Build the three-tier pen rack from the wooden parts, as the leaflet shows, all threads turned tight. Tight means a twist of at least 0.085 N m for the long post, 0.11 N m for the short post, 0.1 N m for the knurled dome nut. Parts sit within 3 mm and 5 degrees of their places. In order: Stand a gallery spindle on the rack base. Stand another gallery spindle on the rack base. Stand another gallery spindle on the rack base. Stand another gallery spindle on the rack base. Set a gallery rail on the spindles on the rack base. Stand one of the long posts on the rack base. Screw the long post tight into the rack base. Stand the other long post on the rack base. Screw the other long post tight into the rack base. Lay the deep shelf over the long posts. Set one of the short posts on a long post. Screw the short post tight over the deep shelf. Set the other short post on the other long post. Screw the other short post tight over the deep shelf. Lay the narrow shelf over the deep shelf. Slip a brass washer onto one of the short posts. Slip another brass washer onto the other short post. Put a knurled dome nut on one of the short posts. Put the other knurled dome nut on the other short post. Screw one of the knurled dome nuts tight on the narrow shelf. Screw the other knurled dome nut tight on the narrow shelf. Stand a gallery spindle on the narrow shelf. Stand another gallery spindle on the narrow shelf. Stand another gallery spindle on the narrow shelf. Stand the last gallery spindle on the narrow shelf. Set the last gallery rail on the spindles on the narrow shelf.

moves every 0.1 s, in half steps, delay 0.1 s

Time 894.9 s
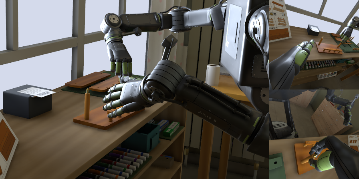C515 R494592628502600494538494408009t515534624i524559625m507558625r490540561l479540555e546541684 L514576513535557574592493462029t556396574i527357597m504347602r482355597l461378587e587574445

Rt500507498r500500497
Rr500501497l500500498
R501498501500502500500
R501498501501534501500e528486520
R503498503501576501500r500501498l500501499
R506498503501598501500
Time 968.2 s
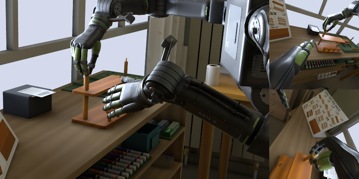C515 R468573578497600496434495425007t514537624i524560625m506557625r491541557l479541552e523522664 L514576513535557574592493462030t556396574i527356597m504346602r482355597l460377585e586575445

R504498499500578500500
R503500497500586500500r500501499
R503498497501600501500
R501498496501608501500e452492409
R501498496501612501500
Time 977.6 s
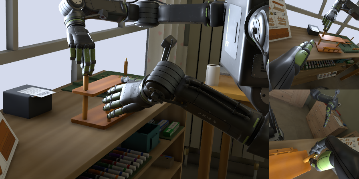C515 R466573578503600494541494409008t515536624i524559625m506559625r490540562l479539556e512533644 L514576513535557574592493462030t556396574i527356597m504346602r482355597l460377585e587574445

Rl501501498
Rm500497499r500500497l501501498
Rr500500497l500500498
hold
R503498503500528500500r500501498l500500498
R504498504501572501500e532502576
R506498506501596501500
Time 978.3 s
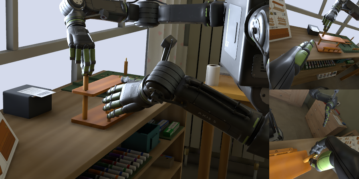C515 R466573578502600495527494404008t515536624i524559625m506559625r490540558l479540553e516533651 L514576513535557574592493462030t556396574i527356597m504346602r482355597l460377585e587574445

R506500506499594501500r500501499l500501499e540472579
R504500504499586501500t501509497i499494498m500495497e532460556 Le500502500
R506500503500580500500t501510497m500494497r500501499l500501499
R504500501500574500500r499501499l500501499
R504500501500572500500t502509497e504460504
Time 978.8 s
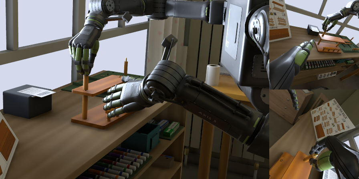C515 R467573578497600495449494414007t514537624i524559625m506560625r490542557l478541552e523525665 L514576513535557574592493462030t556396574i527356597m504346602r482355597l460377585e587574445

R504498501501574501500r499501499
R504500501501576501500
R504498501501580501500
R503498500501592501500
R503498500501604501500e457492424
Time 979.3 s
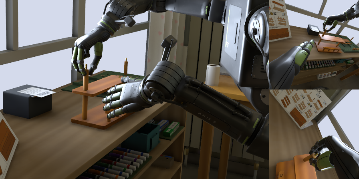C515 R468573578495600498406494467007t515537624i525559625m506560625r489542556l478542551e519520658 L514576513535557574592493462030t556396574i527356597m504346602r482355597l460377585e586574445

R503498497501612501500
R503498497501614501500e457498393
R503498497503612500500e465490384
R504496499503604500500t501507498i498495499m500495498e476470387
R504496499503566500500t500502499i499498499m500498499e491466429
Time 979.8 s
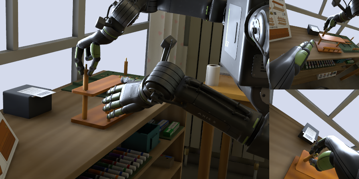C515 R468573577495600503422494562008t515537624i525559625m507559625r489542556l478542551e509517631 L514576513535557574592493462030t556396574i527356597m504346602r482355597l460377585e586574445

R504496501501518499500t500499500i500501500m500501500
R501496507501460499500t500497500i501504500m500503500
R501498507500414500500t500495500i500505500m500505500
R501498507499394499500t500492500i500507500m500507500r500500503l501498502e529488604
R500498506499388499500i499504500m500504500r500499504l500499503
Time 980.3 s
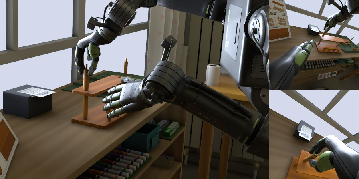C515 R468573578494600502406494534019t514531624i524564625m507565625r490542557l478542551e513513642 L514576513535557574592493462030t556396574i527356597m504346602r482355597l460377585e586574445

R500498503500388500500t501496500r500498507l501498506
R501500504500390500500r500499504l500499504e543508587
R501498504499404499500r500500504e539494566
R499496504497418500500r500500502l500500502
R500496503497426500500r500500502
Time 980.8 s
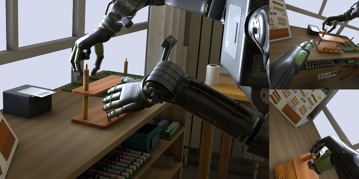C515 R468573578495600498412495452024t515527624i524566625m507567625r490541563l478539557e522513662 L514576513535557574592493462030t556396574i527356597m504346602r482355597l460377585e587574445

R497496503497430500500r500500502
R497498503497434500500l501500501
R499498501499436499500r500499501l501500501
R500498503500430500500e486570489
R500498500499418501500e479588471
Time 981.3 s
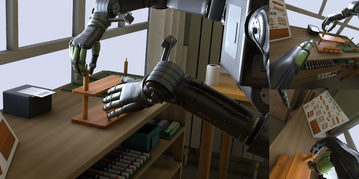C515 R467573578498600495457495410024t515527624i524566625m507567625r490540566l479539559e522523663 L514576513535557574592493462030t556396574i527356597m504346602r482355597l460377585e587574445

R500500503497410500500e468574447
R500498500500402500500
R500496500500400500500t500504500i500496500m500495500
R501496499500434500500
R503496500500474500500i500495500m500495500
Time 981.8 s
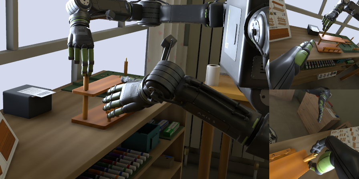C515 R466573578503600493537493407021t515528624i524564625m507564625r490540566l479539559e513533644 L514576513535557574592493462030t556396574i527356597m504346602r482355597l460377585e586575445

Rt500503500i500495500m500495500
Rt500503500i500495500m500495500
Ri500495500m500499500
Rt500503500i500500499m500500499
Rt500503500
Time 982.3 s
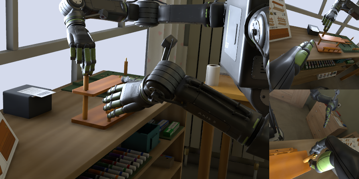C515 R466573578503600494542493409011t515533624i524559626m507560626r490540566l479539559e512533644 L514576513535557574592493462030t556396574i527356597m504346602r482355597l460377585e586575445

R501500504t500503501i499501500
Rt500504500
Rt500504500i499500500
Rt500503499i500498499m500498499
Rt500506498i500495499m499496499r500500499l500500499
Rt501510496i499493498m499494498r500500497l500500497
Rt501511496
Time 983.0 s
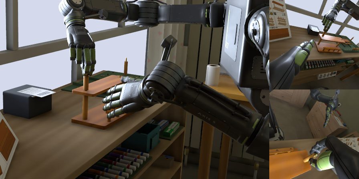C515 R466573578503600494542494409009t515537624i524561626m506560625r490540565l479539559e512533644 L514576513535557574592493462030t556396574i527356597m504346602r482355597l460377585e586575445

Ri499493498m500495498r500500497
Rr500500497l501501498
Rt501507498i499495499m500497499l501501498
Rr500500497l501501498
R503498503500508500500r500501497l500500498
R503500503501546501500l500500498
R504500504501586501500
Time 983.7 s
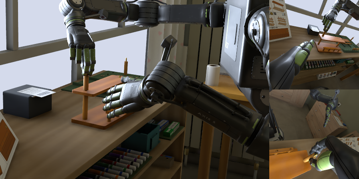C515 R466573578503600494536494407008t515537624i524560626m506560625r490540559l479541553e514533648 L514576513535557574592493462030t556396574i527356597m504346602r482355597l460377585e586575445

R506500506499596501500t501508498i499495498r500501498l500501498e543484587
R507500504499590501500t501509498i499494498m500496499e537466568
R506500503500584500500t501511497m500495498e529458548
R504500501500578500500t501510497i499493498r500501499
R504500501501574501500
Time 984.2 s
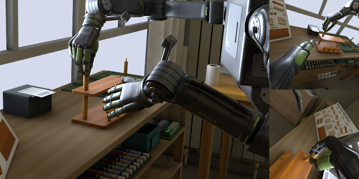C515 R467573579498600495456494410007t515538624i524560626m506560625r490541557l478541551e523526664 L514576513535557574592493462030t556396574i527356597m504346602r482355597l460377585e587574445

R504500501501574501500r500501499e503466503
R506500500499576501500
R506500500499576501500
R503500500500584500500e474490461
R501500499500598500500
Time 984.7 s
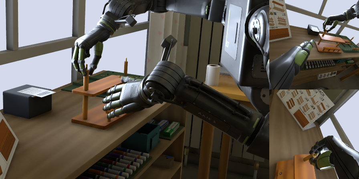C515 R468573578495600497409494458007t514538624i525560626m506560625r490542556l478541551e520520660 L514576513535557574592493462030t556396574i527356597m504346602r482355597l460377585e586574445

R503498497501608501500
R503498497501612501500e454492396
R500498497501612501500
R500498497501612499500t503510497i498493497r500501500e469482383
R503498497501590499500t501506498i499496499m500497499e482468401
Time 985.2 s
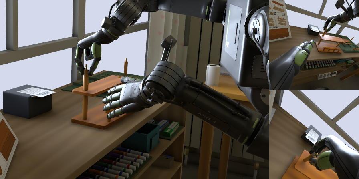C515 R468573577494600502415494553007t514538624i525560626m506559625r490542556l478541551e510518634 L514576513535557574592493462030t556396574i527356597m504346602r482355597l460377585e586574445

R503498500503546500500t500501500i500499500m500499500r500499500
R503498503500494500500t500498500i500502500m500502500r500499500e501486499
R503498506499440499500t500496500i500504500m500504500e512482554
R501498507499404499500t500490500i500508500m500508500r500500502l500499501
R500498506500390500500i499507500m500508500r500500504l500499503
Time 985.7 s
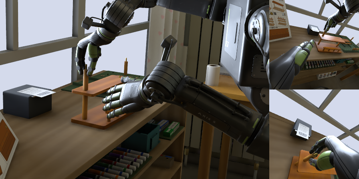C515 R468573577495600503416494554013t515535624i525563626m506562625r490542556l478541551e511513639 L514576513535557574592493462030t556396574i527356597m504346602r482355597l460377585e587574445

R501498504500388500500i499503500m500503500r500499503e539500603
R501498504499388499500i499499500r500499506l501499505
R501496504499394499500t501500500e542506580
R499496504497410500500r500499504l500500503e534492556
R499496504497422500500l500500502
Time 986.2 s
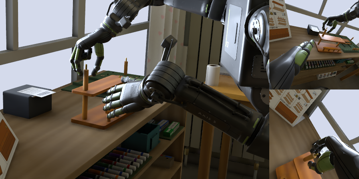C515 R468573578495600498412495454025t515527625i524567626m506567625r490541564l479540557e521513660 L514576513535557574592493462030t556396574i527356597m504346602r482355597l460377585e587574445

R499498504497428500500r500500502l500500502
R497498503497432500500
R499496501497434500500
R499496501499434501500l500499501e491554497
R499498501500428500500e483580483 Le500500500
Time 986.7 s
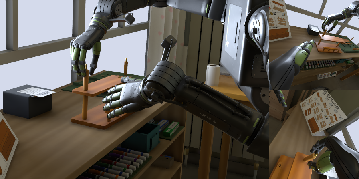C515 R467573578497600495451494413024t515527625i524567626m506567625r490541565l478540559e522520663 L514576513535557574592493462030t556396574i527356597m504346602r482355597l460377585e586574445

R500498503499418499500e473590459
R500498503499410499500
R500500500499400501500
R501496499499410501500t500505500i500493500m500495500
R501496499500448500500
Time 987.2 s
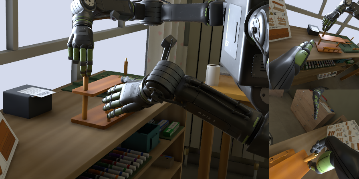C515 R466573578502600493528493404024t515527625i524566626m506567625r490541566l478539560e514533647 L514576513535557574592493462030t556396574i527356597m504346602r482355597l460377585e587574445

R501496501501482501500t500505500i500493500m500495500
Rt500505500i500493500m500495500
Rt500505500i500493500m500495500
Rt500505500i500497499m500495500
Rt500502499i499496498m500498499
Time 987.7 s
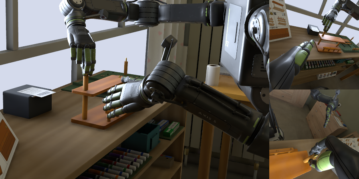C515 R467573578502600494542494409009t515534625i524557627m506560626r490541566l478539560e512533644 L514576513535557574592493462030t556396574i527356597m504346602r482355597l460377585e587574445

Rt500506498i499495498m500497498l501500499
Rt501510496i498492498m500495497r500500497l501500497
Rt501512496i498492498m500494497
hold
Rr500500497l501501497
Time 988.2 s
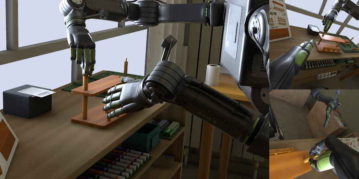C515 R467573578502600494542494409007t515535624i524556626m506559625r491540562l479539556e512533644 L514576513535557574592493462030t556396574i527356597m504346602r482355597l460377585e587574445

hold
Rr499500497
Rr499500497l500500498
R503500503500518500500
R503500503500560500500r500501497l500500498
R503500503500592500500e539498586
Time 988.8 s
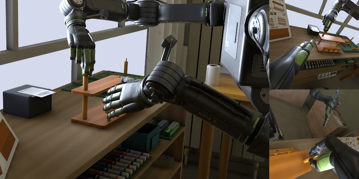C515 R467573578502600495532494405007t515535624i524556626m506559625r490540559l479540553e515533650 L514576513535557574592493462030t556396574i527356597m504346602r482355597l460377585e587574445

R504500504500596500500e540478579
R506502503501588501500r500501499l500501499
R504502501500582503500e524458544
R504500501499576501500
R504500501500572500500t502511497r500501499l500501499e509460511
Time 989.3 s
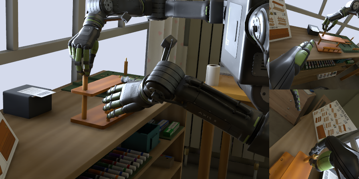C515 R467573578497600495447494415007t515536624i524556626m506560625r490542557l478541551e523525664 L514576513535557574592493462030t556396574i527356597m504346602r482355597l460377585e586575445

R504500501500574500500
R504500501501576501500
R503500500501576501500
R503500500501588501500e470488451
R504500499501602501500
